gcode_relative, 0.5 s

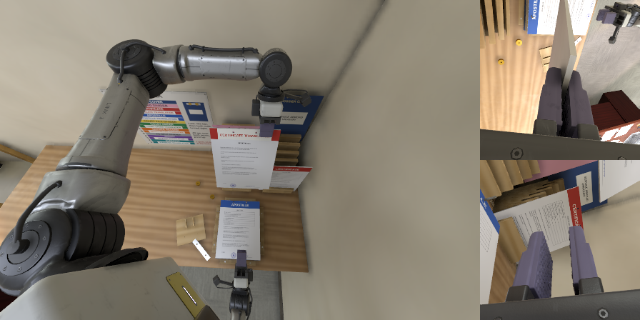R 188 15 161, 75 62 24, -18 -15 97, 20. L 488 188 558, -28 -23 -93, -72 -59 36, 4. Base. Head 42 62. Camera 208 43 949, 35 31 -88, 67 -74 0

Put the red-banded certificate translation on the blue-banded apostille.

T1 G91 G1 X53.6 Y19.1 Z91.4 A12.7 B-15.2 C-2.1 S19.6
T2 G91 G1 X-8.3 Y-48.5 Z-35.8 A-12.5 B14.8 C-2.0 S0.0
